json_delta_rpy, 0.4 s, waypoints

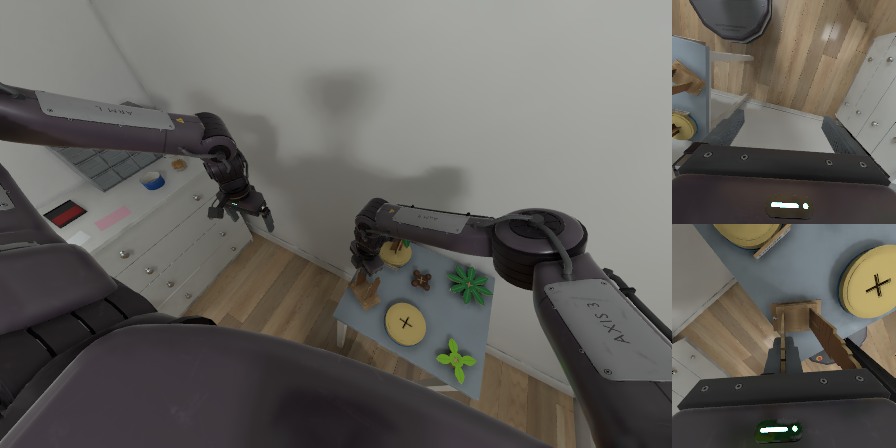R 467 46 151, 0 0 -100, -65 -76 0, 4. L 427 389 317, 0 0 -100, 0 100 0, 110. Base. Camera 127 27 845, 57 19 -80, 32 -95 0

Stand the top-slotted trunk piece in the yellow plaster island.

{"right": {"position": {"x": 2.3, "y": -8.3, "z": 66.1}, "rotation": {"roll": 0.0, "pitch": 0.0, "yaw": -2.5}, "grip": 0.00}, "left": {"position": {"x": 0.0, "y": 0.1, "z": 0.0}, "rotation": {"roll": 0.1, "pitch": -0.1, "yaw": 0.0}}, "base": {"forward": -0.1, "left": 0.2, "turn_left": 0.0}}
